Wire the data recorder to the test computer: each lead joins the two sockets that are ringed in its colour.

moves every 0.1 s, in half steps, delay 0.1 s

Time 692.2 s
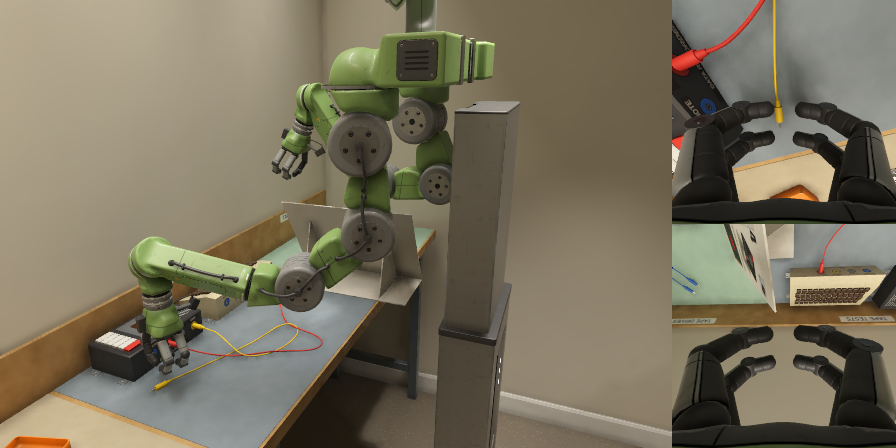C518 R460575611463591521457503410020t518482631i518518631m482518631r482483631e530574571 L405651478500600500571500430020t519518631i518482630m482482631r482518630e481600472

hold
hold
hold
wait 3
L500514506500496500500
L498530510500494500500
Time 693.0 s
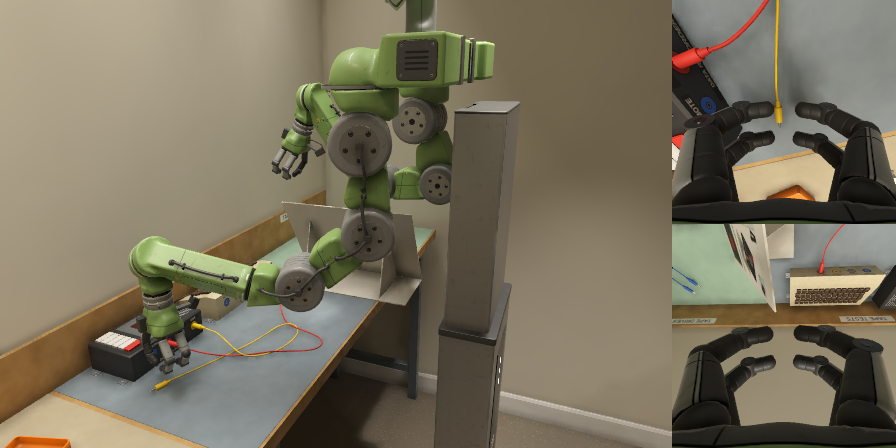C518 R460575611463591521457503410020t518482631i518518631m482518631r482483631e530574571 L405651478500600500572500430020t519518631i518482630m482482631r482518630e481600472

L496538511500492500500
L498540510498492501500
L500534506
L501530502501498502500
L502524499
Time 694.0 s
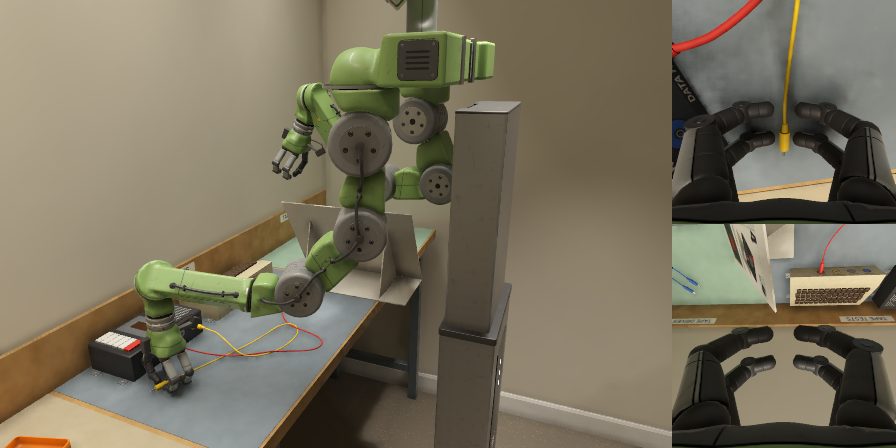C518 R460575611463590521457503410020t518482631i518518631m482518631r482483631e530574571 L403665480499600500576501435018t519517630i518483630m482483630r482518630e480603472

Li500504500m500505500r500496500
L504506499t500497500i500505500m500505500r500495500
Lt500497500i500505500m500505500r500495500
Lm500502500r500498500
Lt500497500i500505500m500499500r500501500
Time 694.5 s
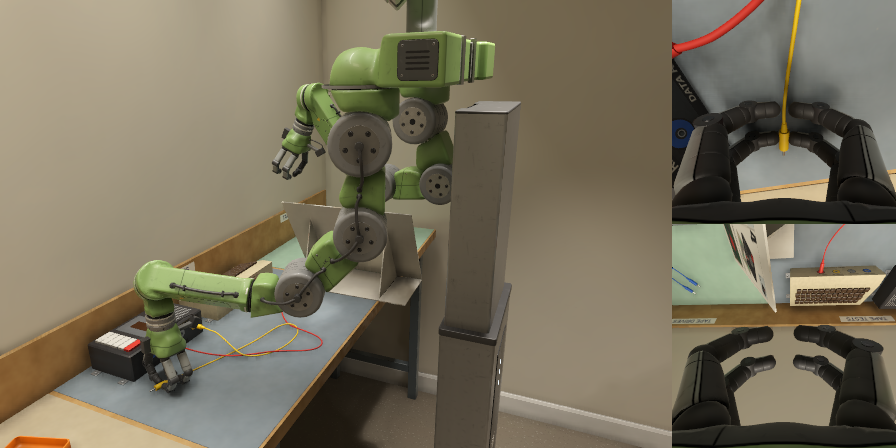C518 R460575611463591521457503410020t518482631i518518631m482518631r482483631e530574571 L403665481499600500576501435005t519511630i518490630m482488631r482513631e481603472

Lt500497500i500505500
Lt500497500
Lt500497501i500504501
Lt500497500i500505500
Lt500496500
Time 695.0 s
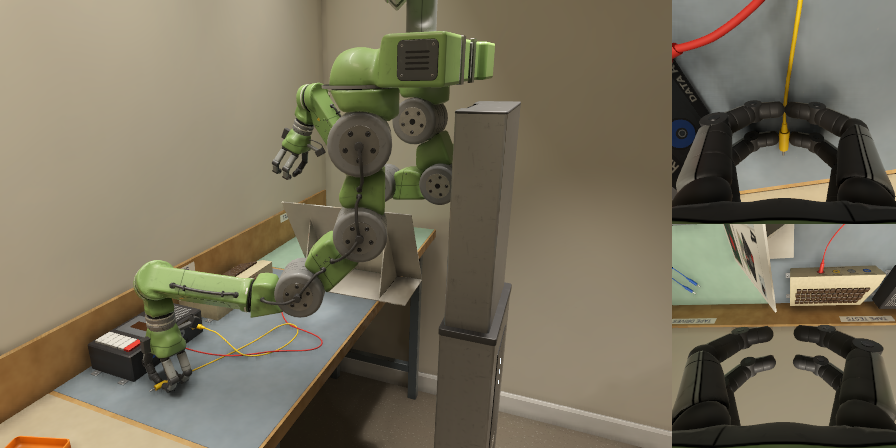C518 R460575611463591521457503410020t518482631i518518631m482518631r482483631e530574571 L403664481499600500576501435000t519508631i518493631m482487631r482514630e480603472

Lt500500499i500501499m500501500r500499500
Lt500493495i500513492m500513493r500488494
Lt500486489i500523482m500523484r500477485
Lt500481485i500529475m500528477r500472478
Li500528476m500527479r500473479
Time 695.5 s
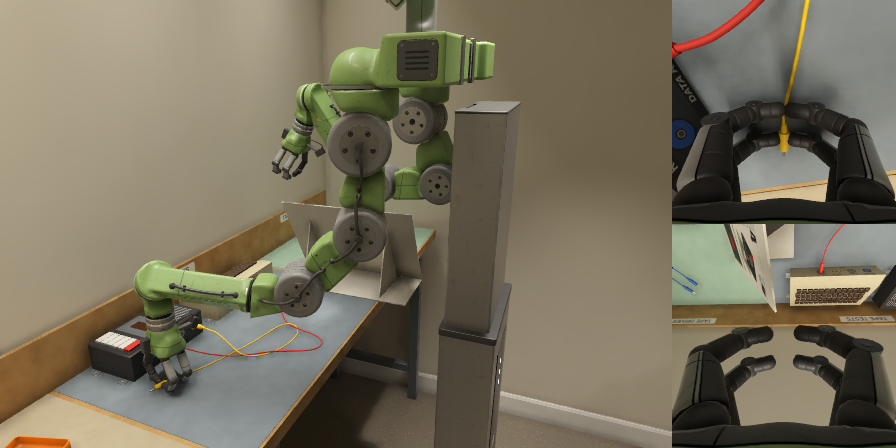C518 R460575611463591521457503410020t518482631i518518631m482518631r482483631e530574571 L403665481499600501576501435000t519507629i518494630m482490629r482511629e480603472

Lr500474480
Lr500474481
Li500528477
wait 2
L511482498500506500500
L519458497500514500500
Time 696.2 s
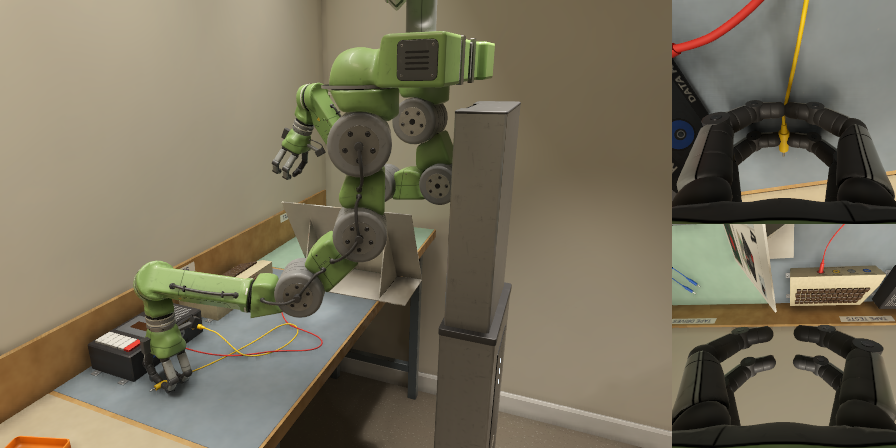C518 R460575611463591521457503410020t518482631i518518631m482518631r482483631e530574571 L404665481500600501576501434000t519506629i518494630m482490629r482511628e480603472

L526430496503520503500i500528476
L537414502505526503500
L548418525505534503500
L558432548505538503500
L562448565505540503500
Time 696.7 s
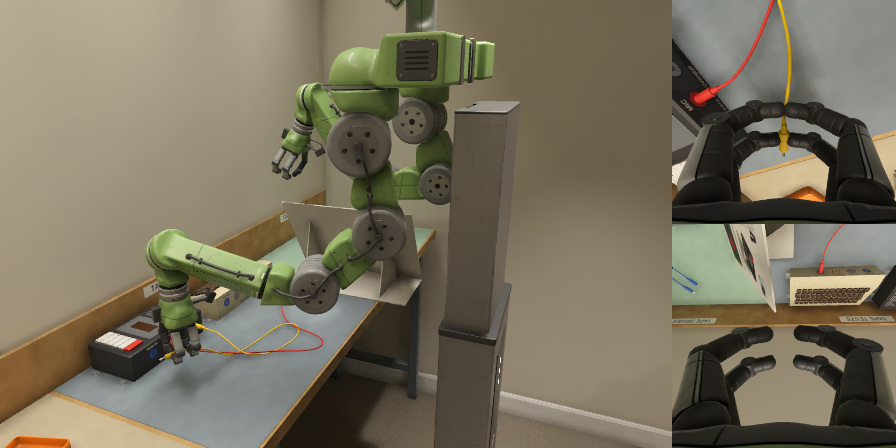C518 R460575611463591521457503410020t518482631i518518631m482518631r482483631e530574571 L414644485496600505555506416000t519506629i518494630m482490629r482511628e491600472

L564462577504538505500
L565472581505538506500
L565476581507538505500
L567480583507536505500
L567486583505534506500
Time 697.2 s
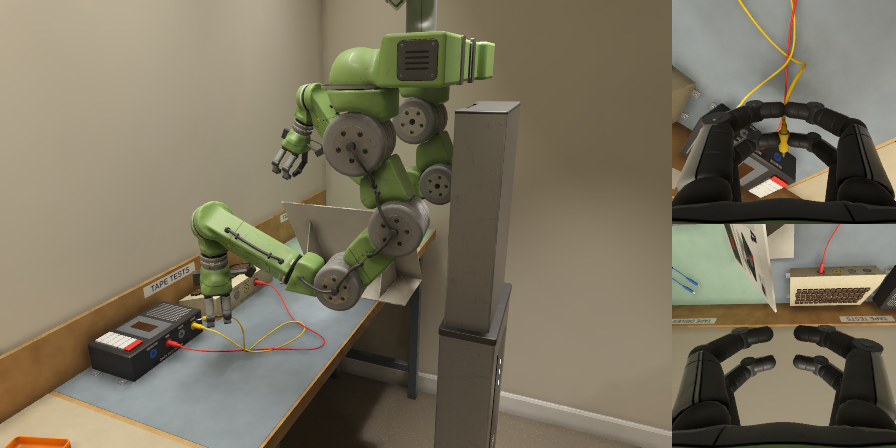C518 R460575611463591521457503410020t518482631i518518631m482518631r482483631e530574571 L432636507493599511522512403000t519506629i518494630m482490628r482511628e503600472

L565490584505534506500
L565494587504532505500
L565498587505530506500
L564500585504530507500
L562500586504530507500
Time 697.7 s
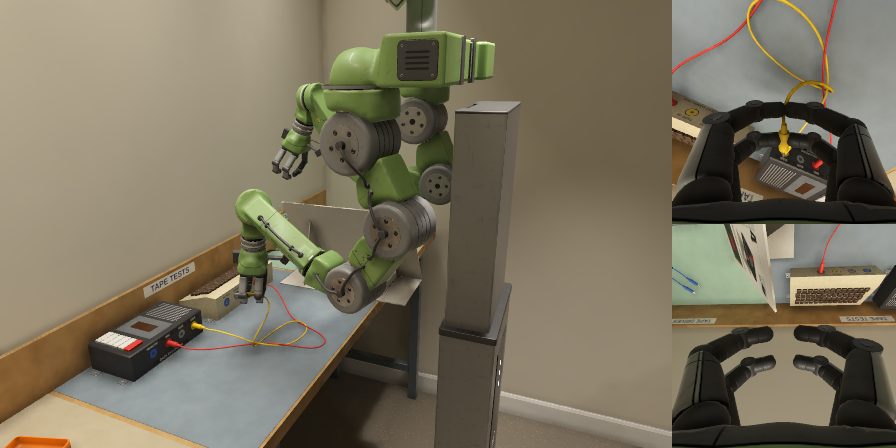C518 R460575611463591521457503410020t518482631i518518631m482518631r482483631e530574571 L449635530490598516492515401000t519506629i518494630m482490628r482511628e508602472

L556500589504530507500
L547502594505530506500
L536504599505528506500
L522506598504526507500
L514506592504522507500
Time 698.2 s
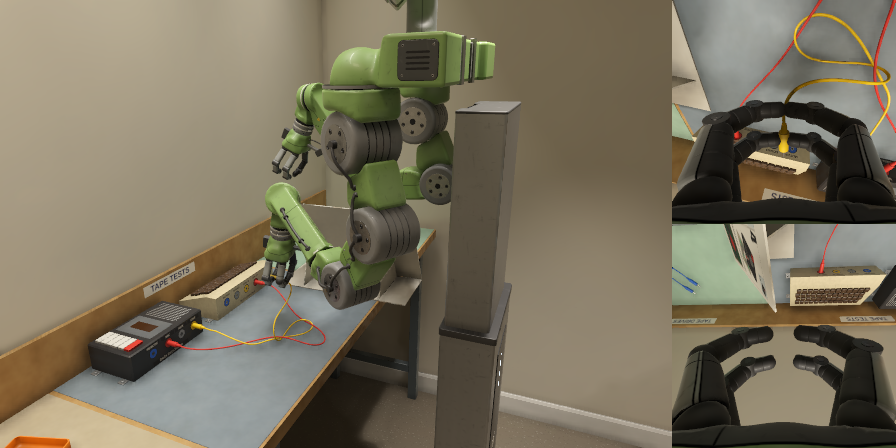C518 R460575611463591521457503410020t518482631i518518631m482518631r482483631e530574571 L459636553489597520468516407000t519506629i518494630m482490628r482511628e505603478

L508504573504518505500
L505502549503512503500
L503500521
L501500504
hold
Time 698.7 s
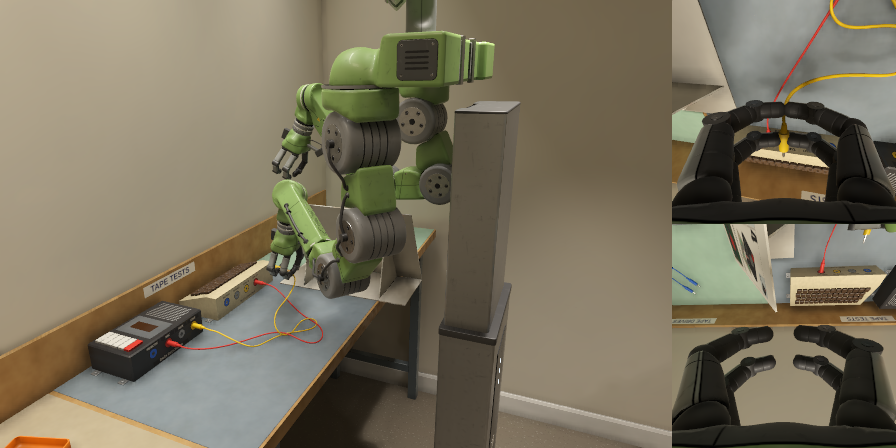C518 R460575611463591521457503410020t518482631i518518631m482518631r482483631e530574571 L461637567488597523457515411000t519506629i518494630m482490628r482511628e501603488

hold
hold
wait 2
L500498497
hold
hold
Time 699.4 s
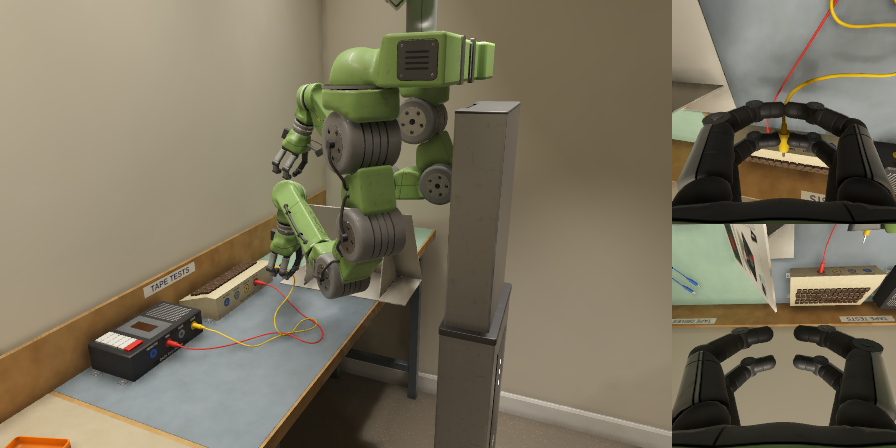C518 R460575611463591521457503410020t518482631i518518631m482518631r482483631e530574571 L461637567488597523457516411000t519506629i518494630m482490628r482511628e501603488

hold
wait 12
L487510506493502498500
L471524515483502496500
L456536523473500494500
L450546525469500492500
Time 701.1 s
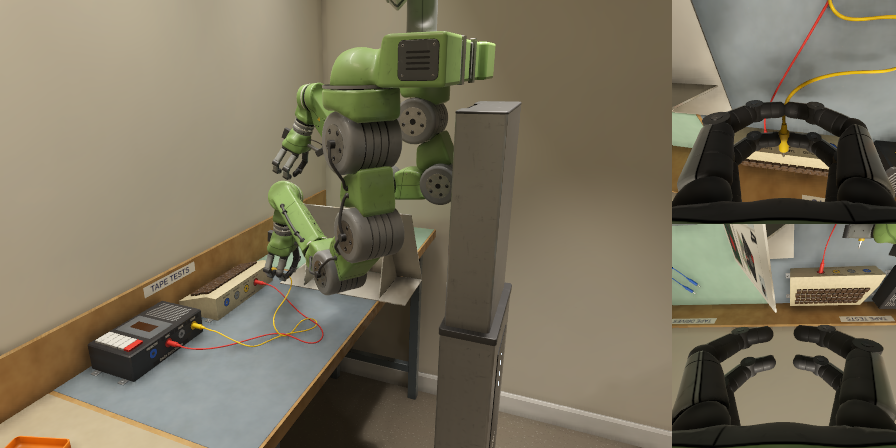C518 R461575611463590521457503410020t518482631i518518631m482518631r482483631e530574571 L456641569490598515456509411000t519506629i518494630m482490628r482511628e496600497

L457552521479500492500
L469554514491500492500
L481548506496500493500
L487536501499500493500
L492520499
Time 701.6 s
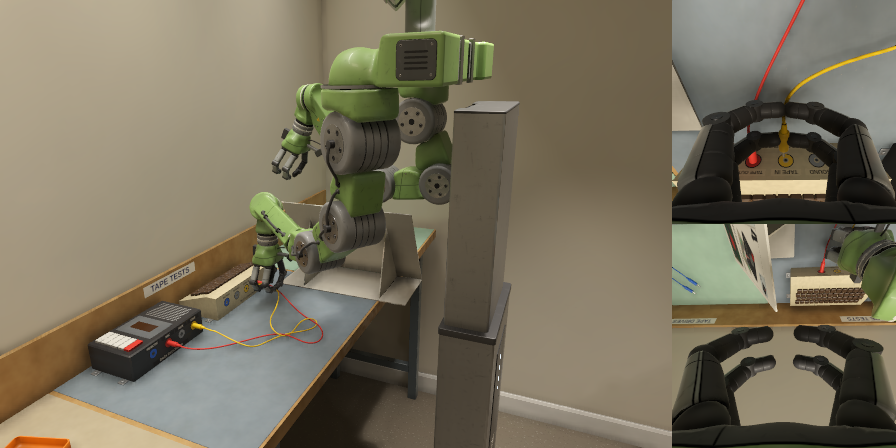C518 R460575611463591521457503410020t518482631i518518631m482518631r482483631e530574571 L447655573498600500456499410000t519506629i518494630m482490628r482511628e488596507

L493508501
L494502502
L494498502
L496498501
hold
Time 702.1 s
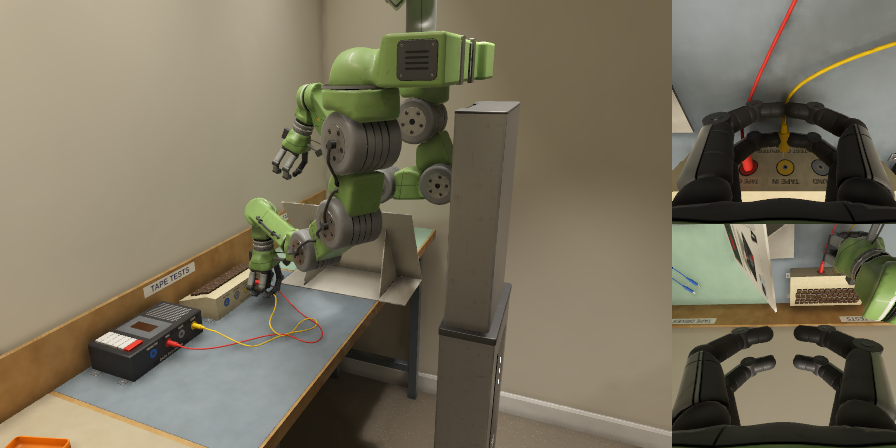C518 R460575611463591521457503410020t518482631i518518631m482518631r482483631e530574571 L445657574499600500456500410000t519506629i518494630m482490628r482511628e486596508

hold
hold
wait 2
L497498500
L492500499500498500500
L490500501
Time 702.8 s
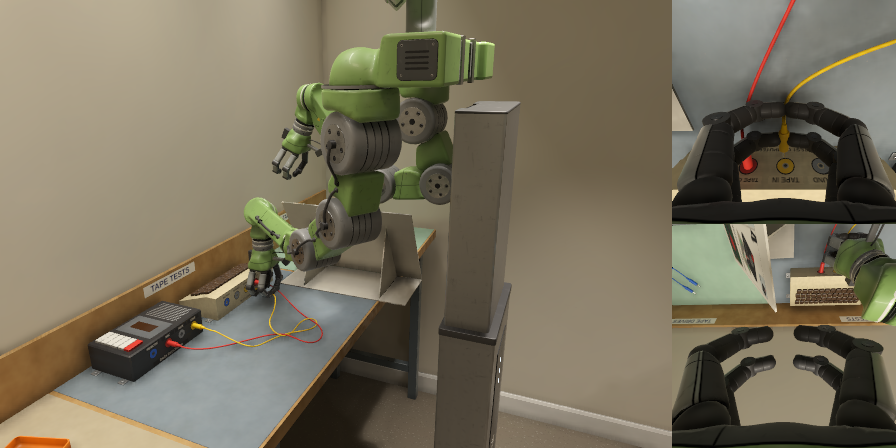C518 R460575611463591521457503410020t518482631i518518631m482518631r482483631e530574571 L445657575499600500456500410000t519506629i518494630m482490628r482511628e486595509

L490498501501500502500
L492498499
L492498499
L491498502
L490498504500498500500
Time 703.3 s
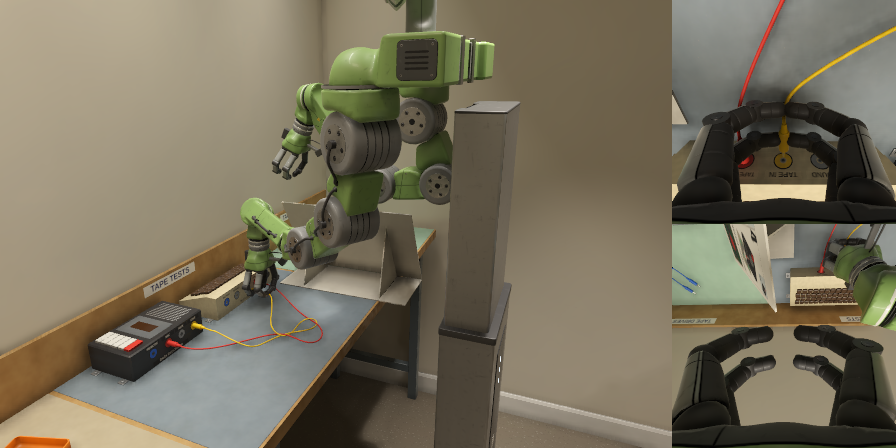C518 R460575611463591521457503410020t518482631i518518631m482518631r482483631e530574571 L441657575499600501457500410000t519506629i518494630m482490628r482511628e484594510

L491500502
L491500502
L491498502
L491498502
L489496502501500502500
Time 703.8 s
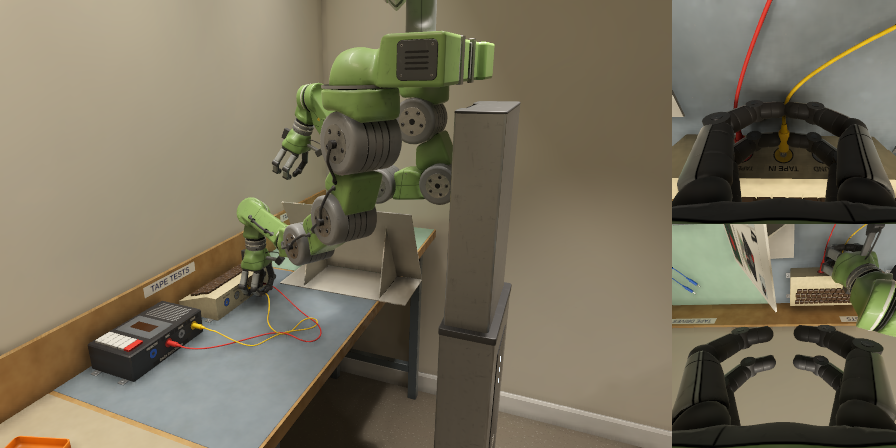C518 R460575611463591521457503410020t518482631i518518631m482518631r482483631e530574571 L439657576499600500457500409000t519506629i518494630m482490628r482511628e483593512

L489496502
L487498503
L486498505
L484496506
R499500498 L486496505
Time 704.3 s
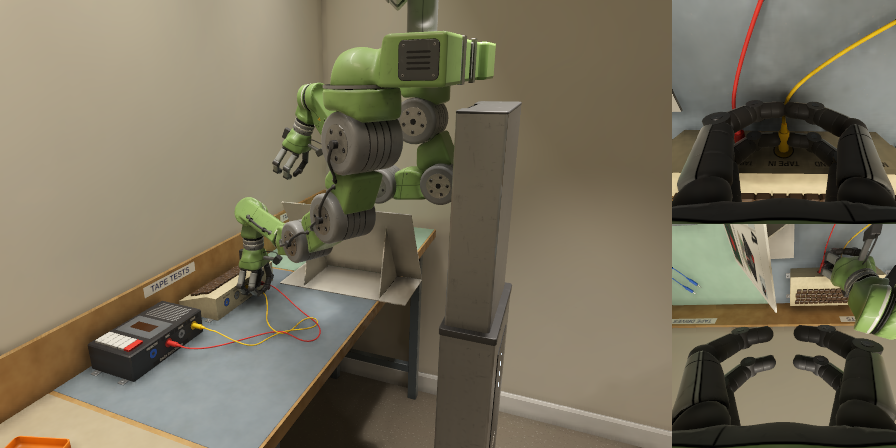C518 R461575611463590521457503410020t518482631i518518631m482518631r482483631e530574571 L437657577499600500457500410000t519506629i518494630m482490628r482511628e481592513

L484496503
hold
hold
hold
L494496500
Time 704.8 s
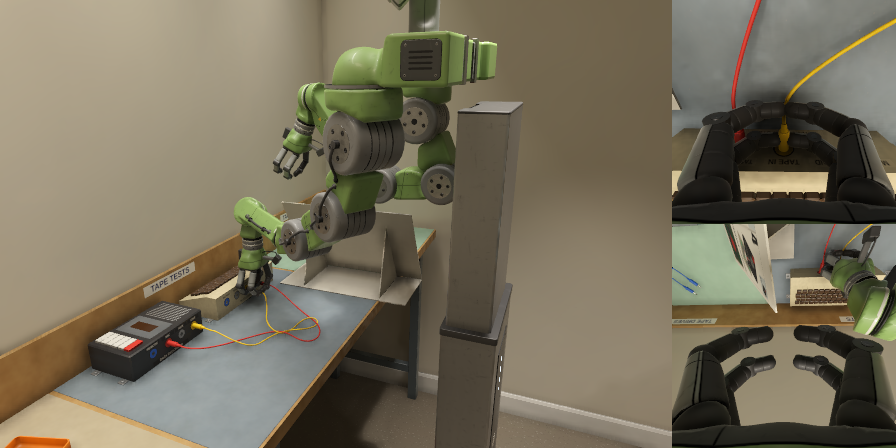C518 R461575611463590521457503410020t518482631i518518631m482518631r482483631e530574571 L437657578499600501457500409000t519506629i518494630m482490628r482511628e480591513

L502496496
L505496496
Le500484503
hold
L502496496
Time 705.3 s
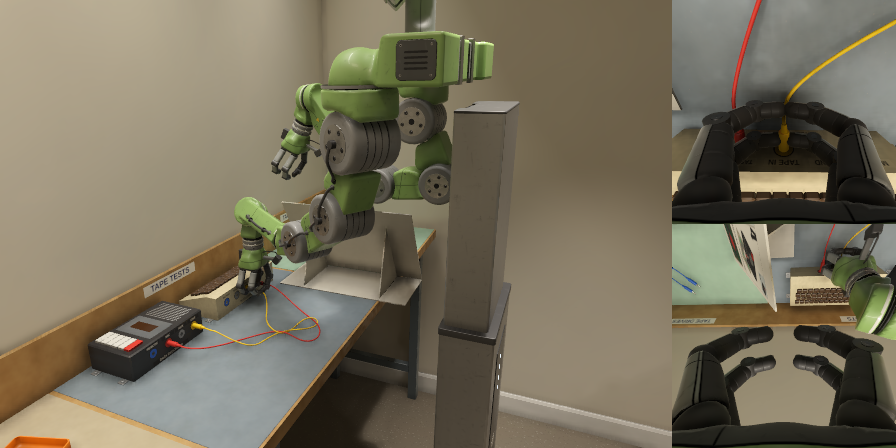C518 R460575611463591521457503410020t518482631i518518631m482518631r482483631e530574571 L437657577498600501457500410000t519506629i518494630m482490629r482511628e481591513

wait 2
Li500528476
Lt500488491i500521484m500520487r500480487
Lt500500498i500504495m500506497r500494497
Lt500509501i500491500m500495501r500505502
Lt500510501i500488500m500493501r500506501
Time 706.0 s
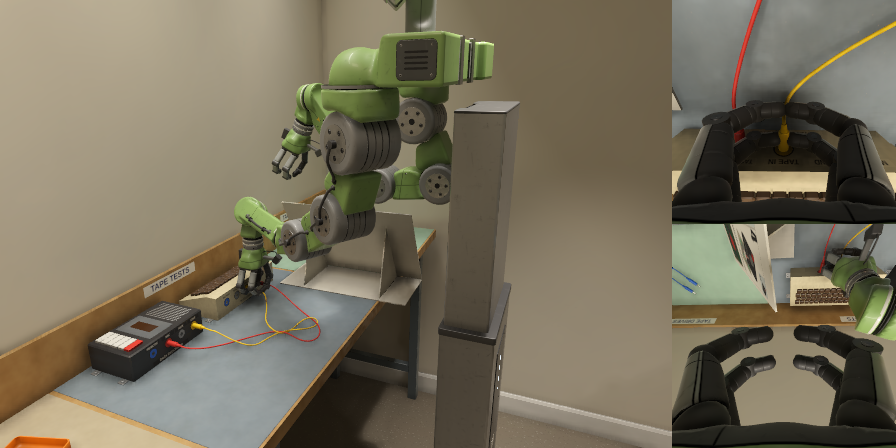C518 R460575611463591521457503410020t518482631i518518631m482518631r482483631e530574571 L437657577499600501457500410000t519508629i518494630m482489630r482511629e481591513

Lt500510502i500488501m500493501r500506501
Lt500504501i500494501r500504501
Li500499501m500499501r500501501
Lt500499500
Lr500499500
hold
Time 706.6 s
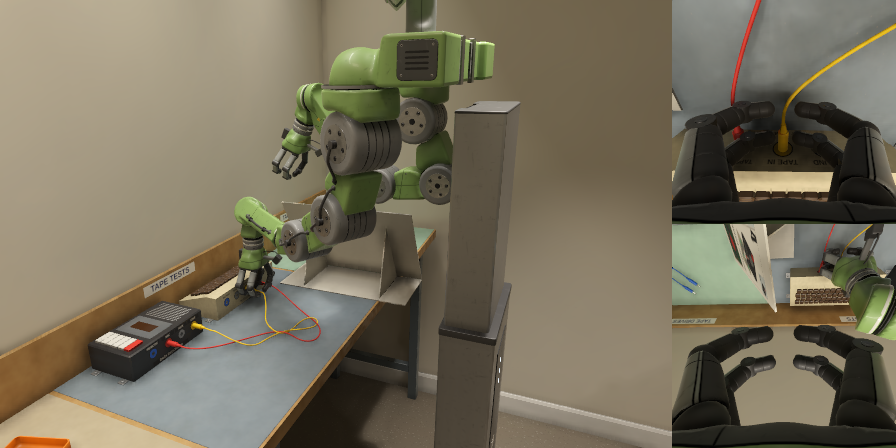C518 R460575611463591521457503410020t518482631i518518631m482518631r482483631e530574571 L437657577498600501458500409018t519517631i518483631m482483631r482517631e482591512

hold
L502496499
L502488499
L502476499
L502464499
L502450496t500501500i500499500m500499500r500501500
L498430486
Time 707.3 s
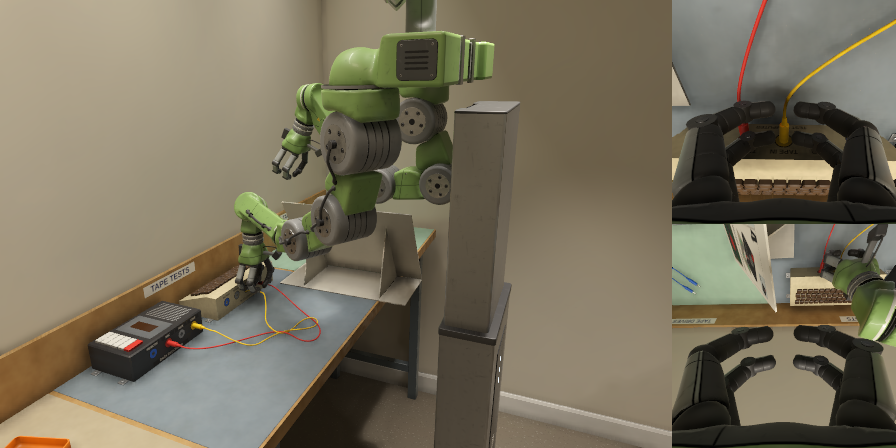C518 R460575611463591521457503410020t518482631i518518631m482518631r482483631e530574571 L437652577498600501457500410018t519517631i518483631m482483631r482517631e482590512

L493412474501500504500
L489406457504500507500
L484408442506500510500
L480412435506500513500
L481416432506500513500
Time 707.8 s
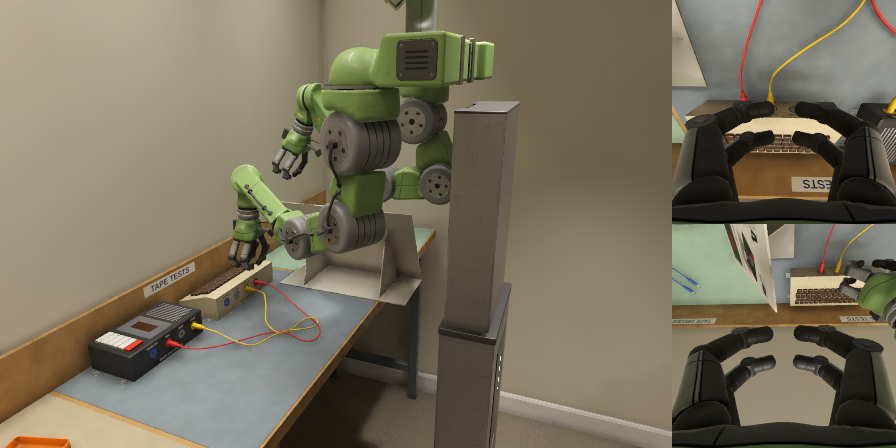C518 R460575611463591521457503410020t518482631i518518631m482518631r482483631e530574571 L435630569493600505457501410019t519518631i518482631m482482631r482518631e483588506

L481416432506500513500
L479416433506500513500
L479414433506500513500
L479414433506500513500
L481414432506500513500
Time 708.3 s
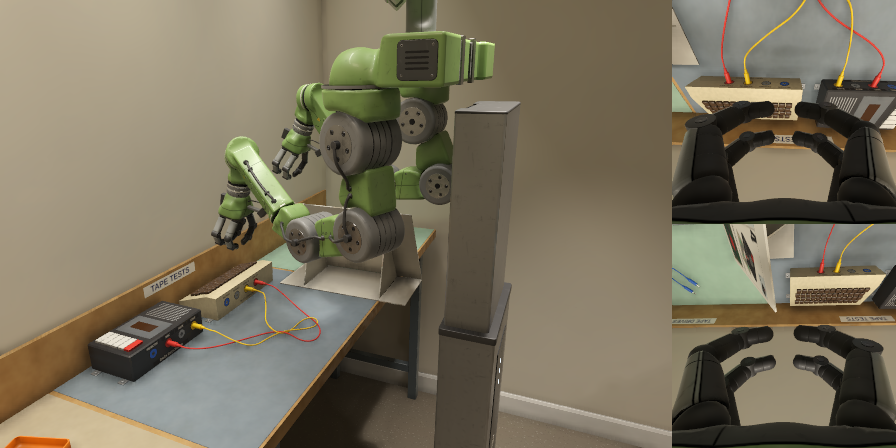C518 R460575611463591521457503410020t518482631i518518631m482518631r482483631e530574571 L428604550479597513457503410019t519518631i518482631m482482631r482518631e487583493

L481416432505500512500
L481416432506500513500
L479416433506500513500
L481424439505500512500
L487436448505498509500
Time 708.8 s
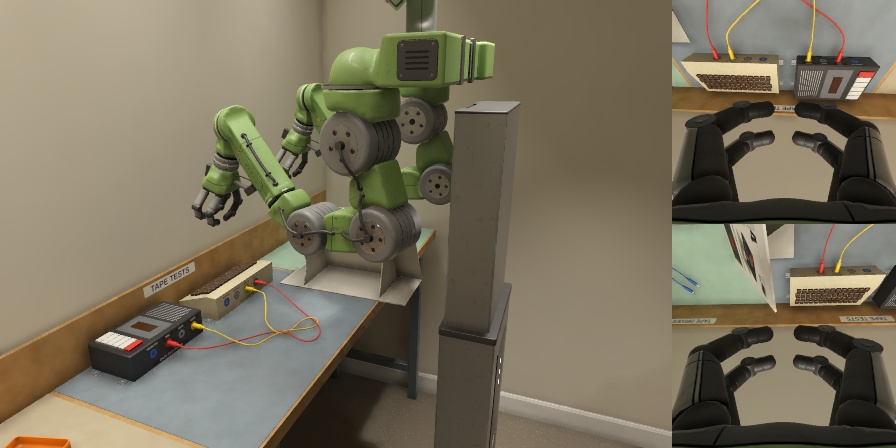C518 R460575611463591521457503410020t518482631i518518631m482518631r482483631e530574571 L422582533468592520456504410019t519518631i518482631m482482631r482518631e488574485

L490454464504498507500
L493474480
L498488491500500503500
hold
hold
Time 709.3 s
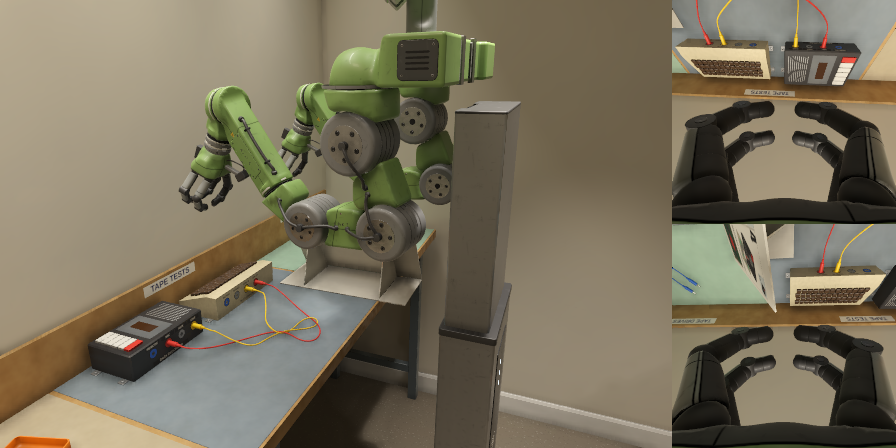C518 R460575611463591521457503410020t518482631i518518631m482518631r482483631e530574571 L419573526463590522457504410019t519518631i518482631m482482631r482518631e488572484

hold
hold
hold
B501496500
B501491500
B501484500
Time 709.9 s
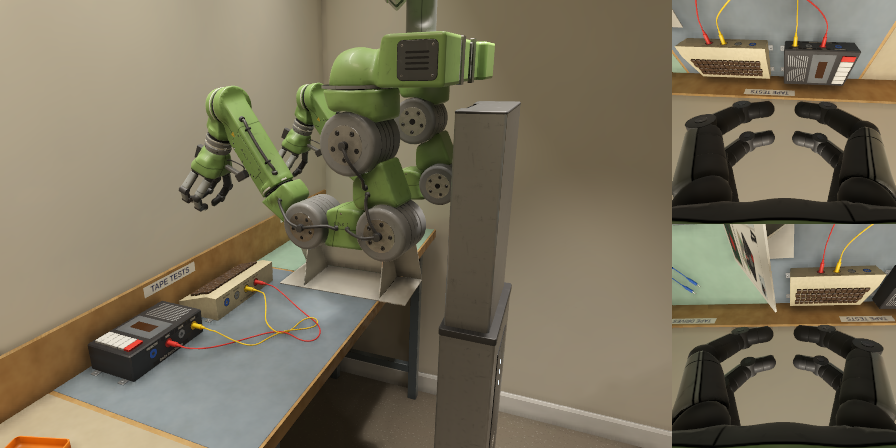C518 R460575611463591521457503410020t518482631i518518631m482518631r482483631e530574572 L419573526463590522457504410019t519518631i518482631m482482631r482518631e488572484

L505498506500500500500 B501478500
B502472500
B503466500
B503461500
B503456500
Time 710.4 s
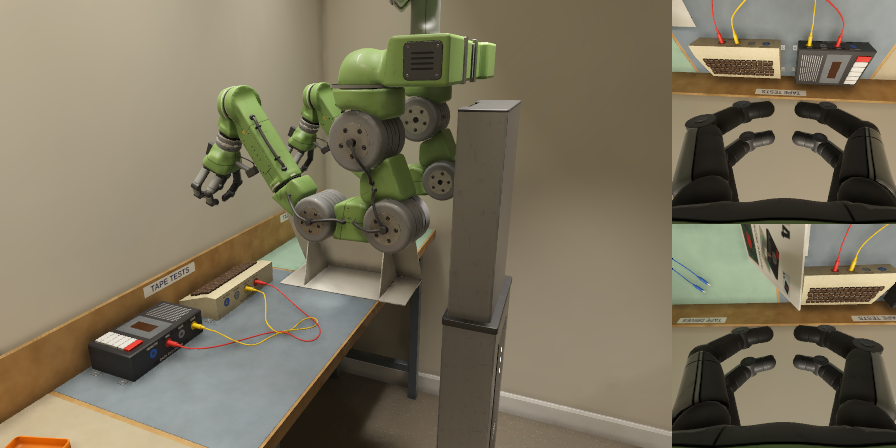C518 R465575623463591521457503410020t518482631i518518631m482518631r482483631e535574584 L424573538463590522456505410019t519518631i518482631m482482631r482518631e492572496

B504451500
B504447500
B504444500
B504441500
B505439500
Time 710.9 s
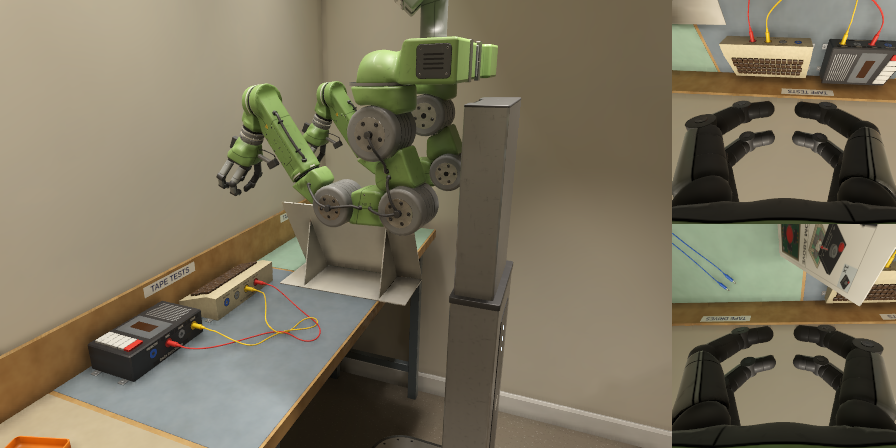C518 R474575648463591521457503410020t518482631i518518631m482518631r482483631e545574609 L434573564463590522457505410019t519518631i518482631m482482631r482518631e502572522

B505437501
B505436501
B505436500
B505436500
B505436500
